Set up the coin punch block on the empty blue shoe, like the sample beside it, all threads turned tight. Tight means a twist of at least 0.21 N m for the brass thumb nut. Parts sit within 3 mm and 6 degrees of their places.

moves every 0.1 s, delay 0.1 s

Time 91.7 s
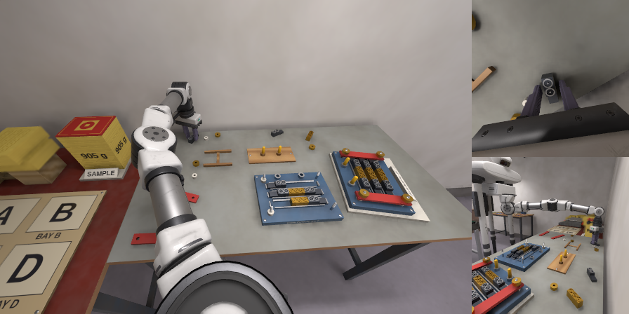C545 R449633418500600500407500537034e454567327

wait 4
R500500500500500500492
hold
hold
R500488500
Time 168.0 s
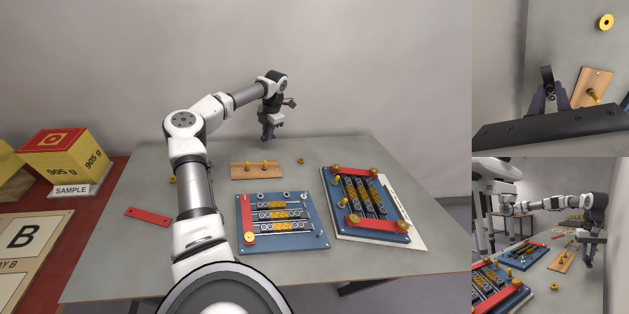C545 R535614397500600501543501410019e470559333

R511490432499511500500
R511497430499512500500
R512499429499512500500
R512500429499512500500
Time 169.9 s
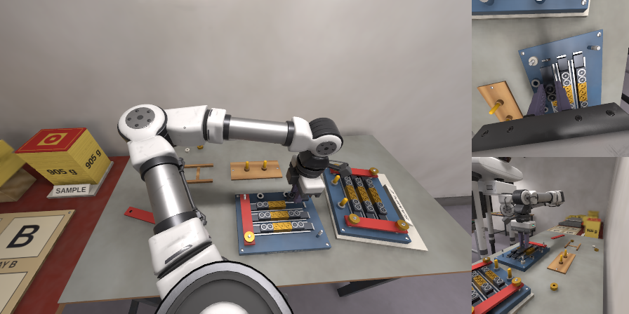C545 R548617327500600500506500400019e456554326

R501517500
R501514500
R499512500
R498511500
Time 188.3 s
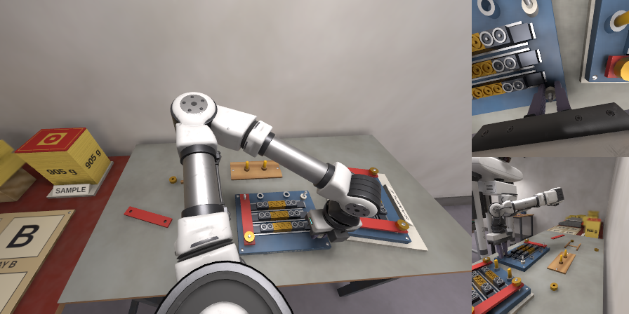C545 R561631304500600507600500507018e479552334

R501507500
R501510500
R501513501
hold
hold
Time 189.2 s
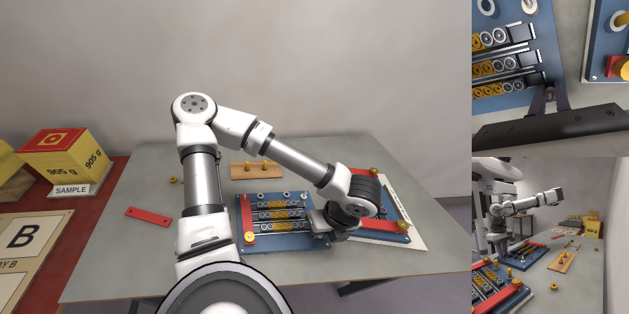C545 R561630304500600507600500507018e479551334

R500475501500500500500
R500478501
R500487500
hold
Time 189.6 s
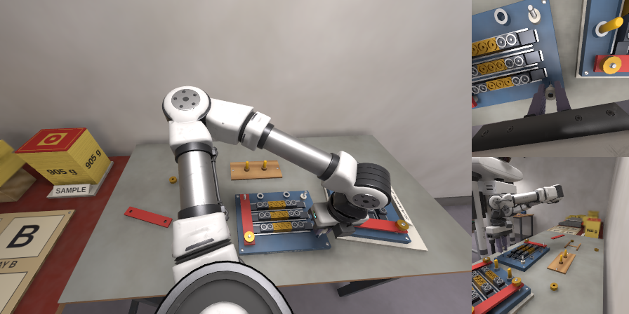C545 R561622304500600506600499507018e477547332

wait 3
R500500500
hold
hold
R500506500
R500511500
R500512500e502508503
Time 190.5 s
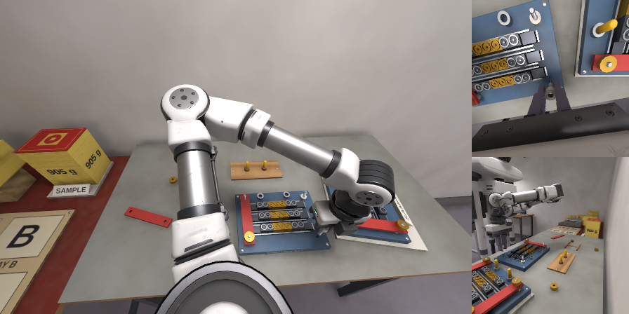C545 R561622304500600506600499507018e478548332

R500511500e502508503
R500516499e503509504
R500522500e504510504
R500523500
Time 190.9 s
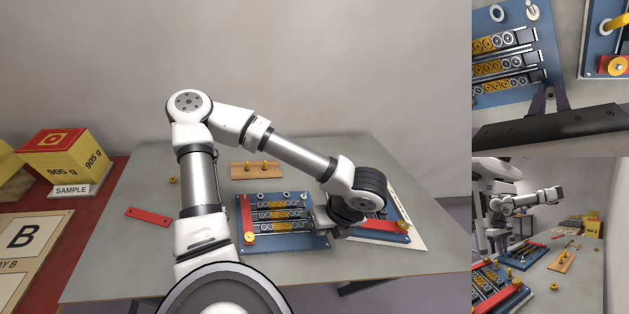C545 R561628304500600506600499507018e479551334

R500518500
R500500500
R500502500500500500500
hold
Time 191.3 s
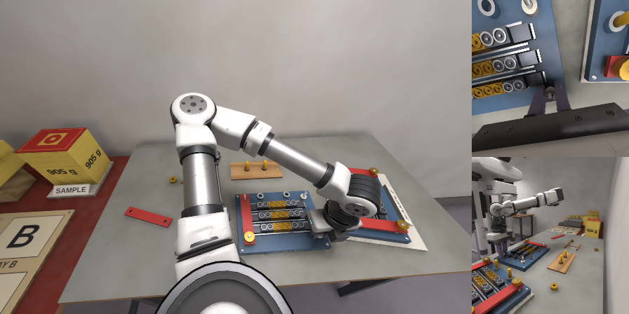C545 R561631304500600506600500507018e479552334

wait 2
R500500500
R500499500
R500500500
R500502500
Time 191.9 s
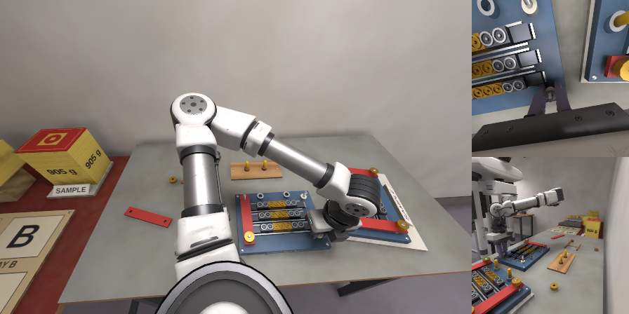C545 R561631304500600506600500507018e479552334

R500505500
R500507500
R500510500
R500513500
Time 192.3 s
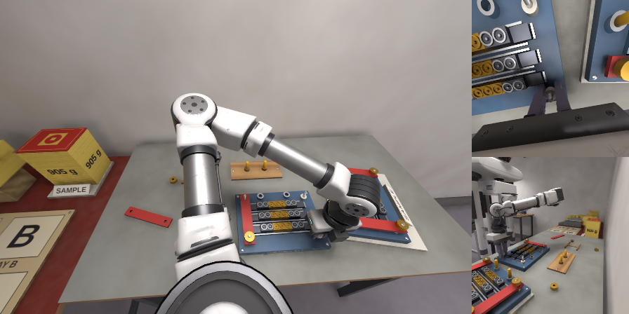C545 R562631304500600506600500507018e480552334

hold
R500514500
hold
hold
R500507500
R500501500
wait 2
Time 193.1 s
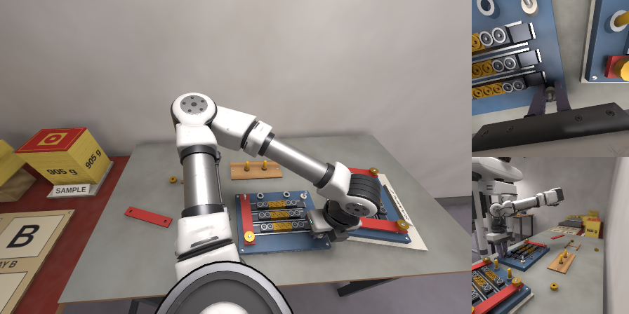C545 R561631304500600506600500507018e479552334

R500504500
R500507500
R500511500
R500513500
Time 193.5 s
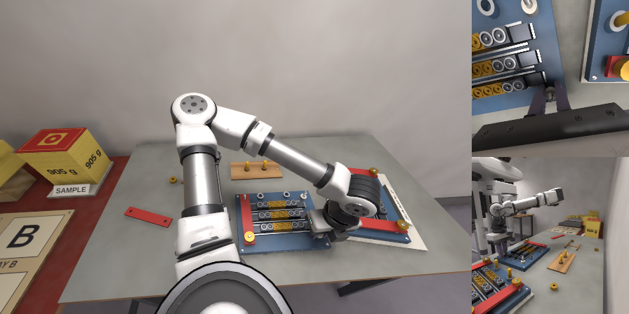C545 R562631304500600506600500507018e480552334

R500514500
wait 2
R500507500
R500499500
R500491500
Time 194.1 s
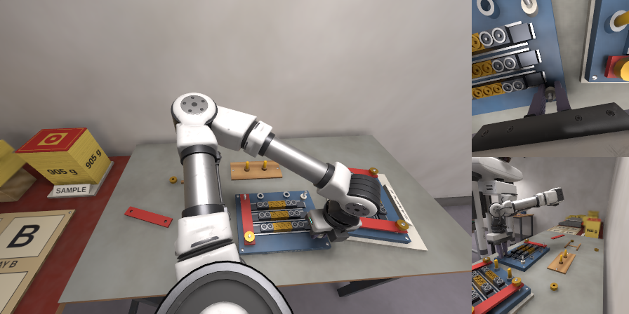C545 R561631304500600506600500507018e479552334

R500482500
R500478500
R500481500
R500489500
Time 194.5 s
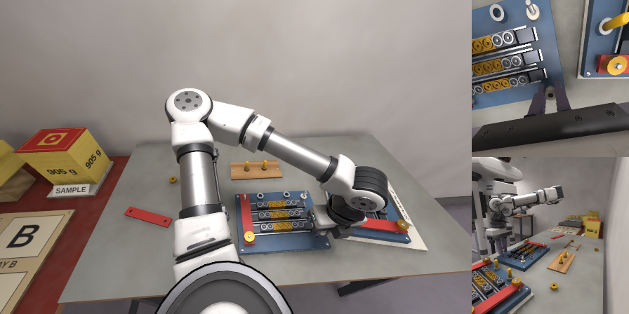C545 R561624304500600506600499507018e478549333

hold
hold
hold
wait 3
R500501500500493500500
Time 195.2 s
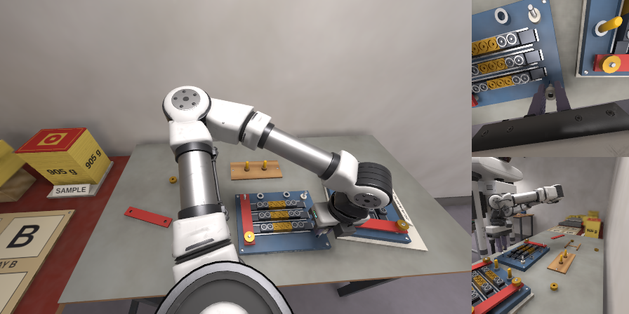C545 R561622304500600506600500507018e478548332

R499501500500486500500
R499501500501482500500
R499501500501482500500
R500501500500488500500
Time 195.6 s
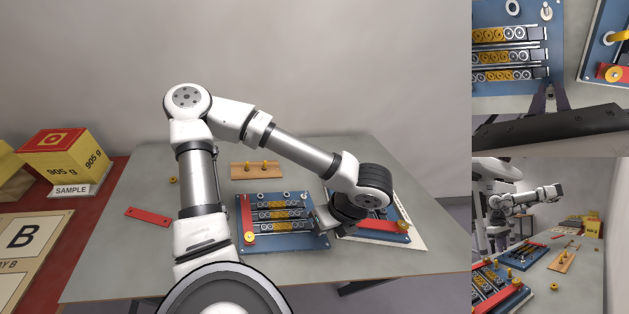C545 R561623304499600507596499529018e479545332

R500500500
R500500500500500500500
hold
hold
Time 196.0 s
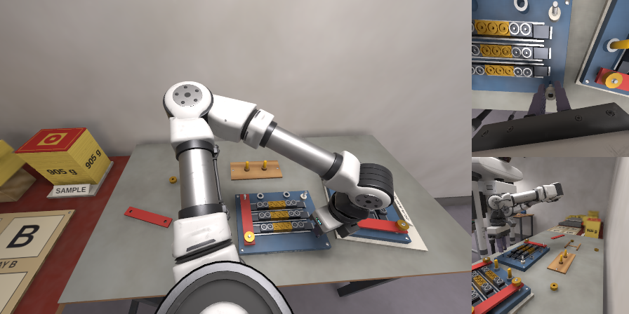C545 R561623304498600507595499533018e479545332

R500501500
R500503500
R500506500
R500508500
R500511500
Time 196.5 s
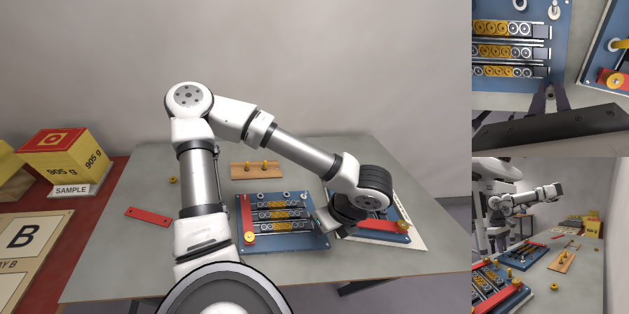C545 R561624304498600507595499532018e479546332

R500513500
R500513500
R500512500
hold
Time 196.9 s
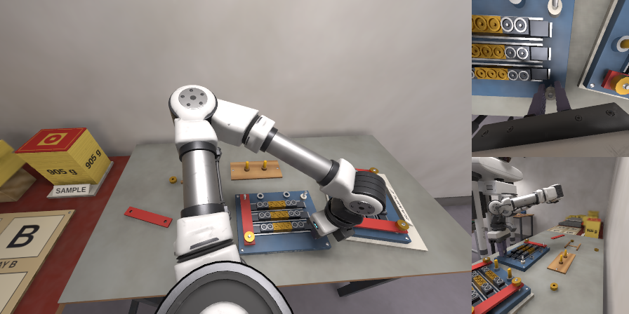C545 R561629304498600507595499532018e480548333

R500503500
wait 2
R500500500500500500510
R500500500500500500509
hold
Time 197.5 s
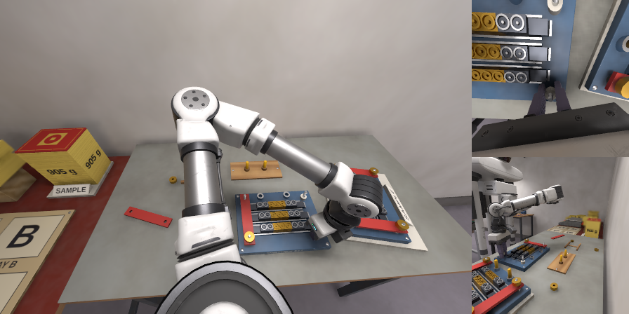C545 R561631304498600507595499532018e480548333

hold
hold
hold
hold
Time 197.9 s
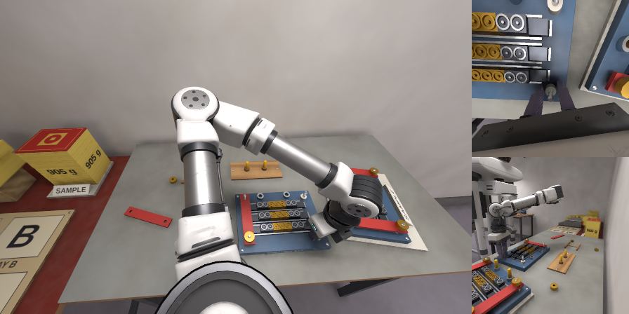C545 R561631304498600507595499532027e481548333

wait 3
R500489500e497498499
R499475500500500500516e493493496
R496459502500499500500e486495495
R489452506500497500500e476501494
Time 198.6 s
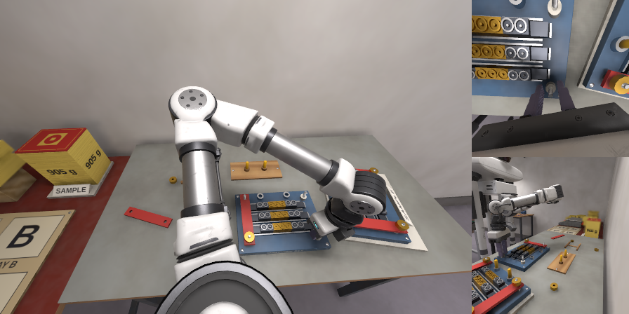C545 R561626304498600507595499532027e479547333

R472462515500495500500e458504488
R455479524500493500500
R445492528499491500500
R442498528499491499500
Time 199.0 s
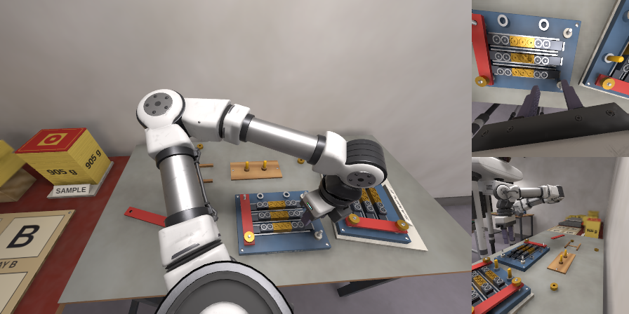C545 R551611309499600507592499538043e463548327

R442500528499490499500
R442500529500489500500e443509454
R442500528499489500500e451506451
R442500527499489500500e458507451
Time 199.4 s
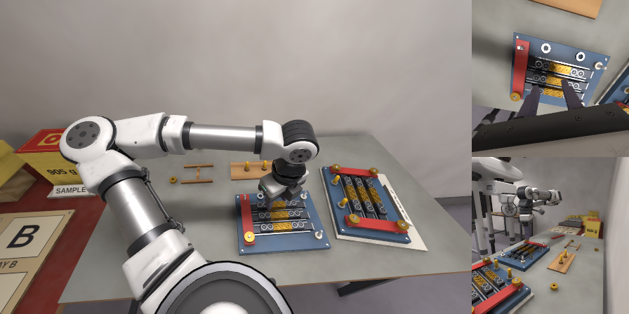C545 R527610321499600505586498551043e437553311

R442499527499488500500e464511454
R442499527500488500500
R442499527500488500500
R441500526499488500500
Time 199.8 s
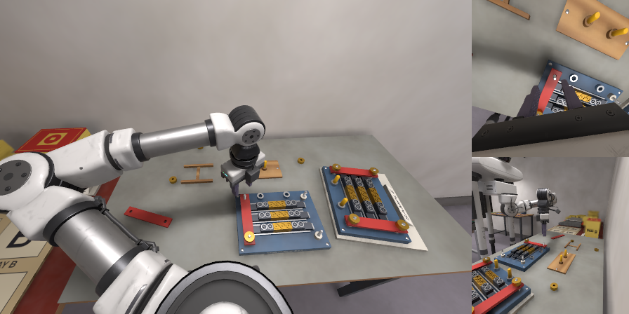C545 R503610332500600503577498564043e421557291

R441500525499488500500
R441500525499488500500
R441499525500489500500
R441500525500489500500
